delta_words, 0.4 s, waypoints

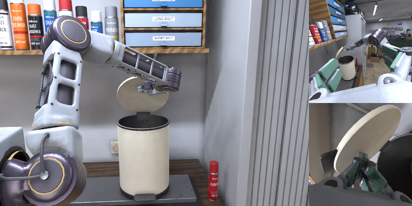R -49 175 1097, -48 27 84, 13 96 -24, 0. L -578 -22 725, 97 8 23, 24 -23 -94, 112. Camera 709, 0 22 98, 100 1 0

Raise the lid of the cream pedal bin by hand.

R left 11 up 15 away 83 tipaway 6 cw 8 tipleft 3 open 1 L left 1 away 1
